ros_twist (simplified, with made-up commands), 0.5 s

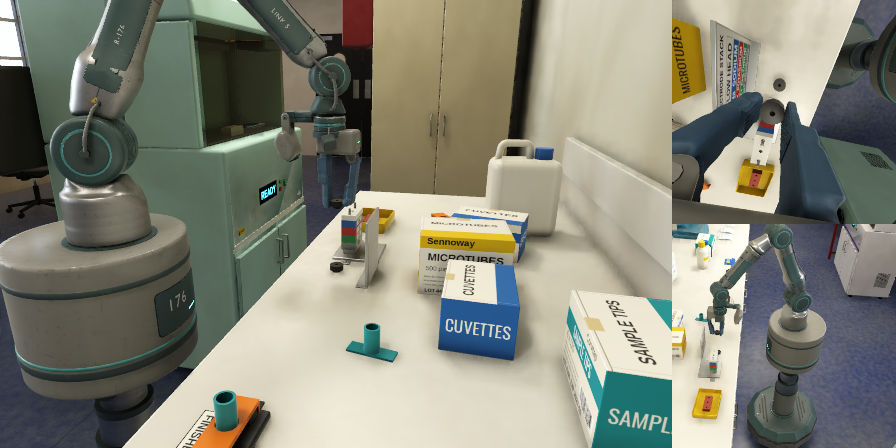R 446 150 157, 1 -1 -100, -99 13 -1, 28. Camera 626 -776 399, -17 94 -30, 98 18 -1

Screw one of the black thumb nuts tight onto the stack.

twist: {linear: {x: 0.021, y: 0.147, z: -0.042}, angular: {x: 0.00, y: 0.00, z: 0.00}}
gripper: {position: 0.019}
